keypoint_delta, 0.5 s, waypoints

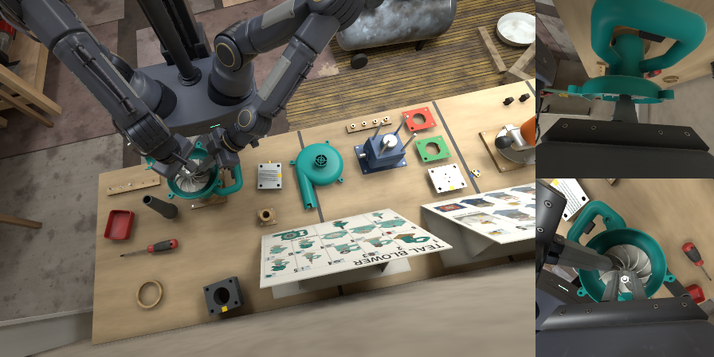R -308 704 291, 1 100 0, -49 0 -87, 20. L -266 714 307, -77 57 -29, 36 0 -93, 0. Base. Camera 888, -10 93 34, 99 10 0

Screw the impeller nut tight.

R500501500480500504520499494 L500500500 B500500500
